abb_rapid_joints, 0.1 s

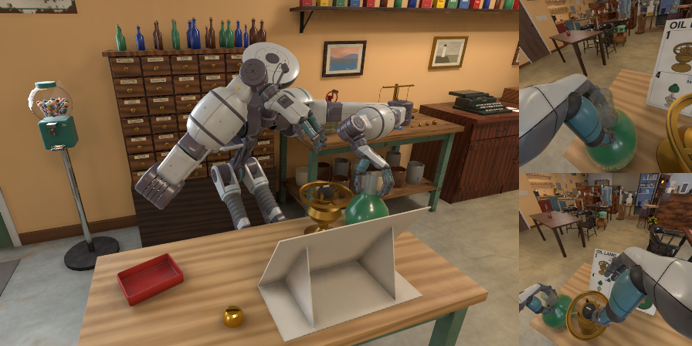R joints 107 51 -28 128 78 -99 80, 621 -154 378, 5 51 -86, 99 -10 0, 84, tips 21 6 153, 30 110 155, 6 110 154. L joints 127 55 -87 136 50 -88 119, 657 119 138, 19 -32 -93, -86 -51 0, 55, tips 21 -20 153, 30 -94 155, 5 -96 154. Torso joints 287. Camera 1325 -767 676, -78 48 -41, 52 85 -1
T_ROB_R: MoveAbsJ [107.1,50.6,-27.8,128.0,78.1,-98.9,79.7], vmax, fine, tool0;
T_ROB_R: g_MoveTo 83.8;
T_ROB_R: Set_thumb [21.2,5.9,153.0];
T_ROB_R: Set_index [29.6,110.0,154.7];
T_ROB_R: Set_middle [5.9,110.2,154.4];
T_ROB_L: MoveAbsJ [126.6,54.5,-87.5,136.1,50.4,-88.4,119.3], vmax, fine, tool0;
T_ROB_L: g_MoveTo 54.9;
T_ROB_L: Set_thumb [20.6,-19.7,153.2];
T_ROB_L: Set_index [29.8,-94.4,154.6];
T_ROB_L: Set_middle [5.5,-95.7,154.2];
Set_torso [287.2];

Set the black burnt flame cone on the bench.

T_ROB_R: MoveAbsJ [107.0,50.7,-27.8,128.1,78.1,-98.8,79.7], vmax, fine, tool0;
T_ROB_R: g_MoveTo 84.5;
T_ROB_R: Set_thumb [21.3,5.5,153.0];
T_ROB_R: Set_index [29.6,110.3,154.7];
T_ROB_R: Set_middle [5.9,110.6,154.5];
T_ROB_L: MoveAbsJ [128.2,54.6,-87.0,136.1,52.2,-88.8,118.9], vmax, fine, tool0;
T_ROB_L: g_MoveTo 40.0;
T_ROB_L: Set_thumb [22.6,-45.1,148.3];
T_ROB_L: Set_index [29.2,-77.7,151.5];
T_ROB_L: Set_middle [5.6,-86.3,151.6];
